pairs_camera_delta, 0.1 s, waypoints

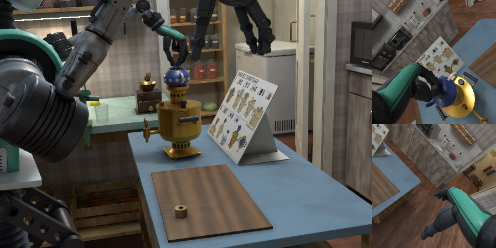R 69 -123 746, 6 96 26, 90 -16 39, 96, tips 15 -12 123, 21 106 124, 4 106 125, -13 107 122, -28 104 102. L -35 -221 1593, 6 96 26, -100 5 2, 6, tips 14 -34 125, 24 -53 125, 6 -58 126, -10 -43 56, -22 -42 51. Base. Camera 546, -5 -96 -26

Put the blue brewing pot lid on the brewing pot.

R: position x=+0 y=+0 z=+0 rotation rx=-0.2 ry=+0.4 rz=+0.4 | L: position x=+0 y=+6 z=+2 rotation rx=+0.1 ry=-0.6 rz=-0.1 grip=-6 thumb thumb_x=-1 thumb_y=-12 thumb_z=-4 index index_x=-1 index_y=+4 index_z=-2 middle middle_x=+0 middle_y=+9 middle_z=-4 ring ring_x=+0 ring_y=+0 ring_z=+0 little little_x=+0 little_y=+1 little_z=+0 | base forward=+0 left=-1 turn_left=+0.0
